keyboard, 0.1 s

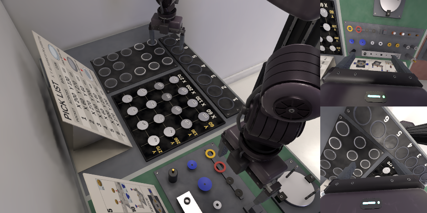R 15 631 822, 0 100 0, 96 0 -29, 110. L 161 505 211, 0 100 0, 47 0 -88, 110. Base. Camera 742, -2 79 62, 100 2 0

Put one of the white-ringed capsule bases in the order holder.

R> d1 f12 x40
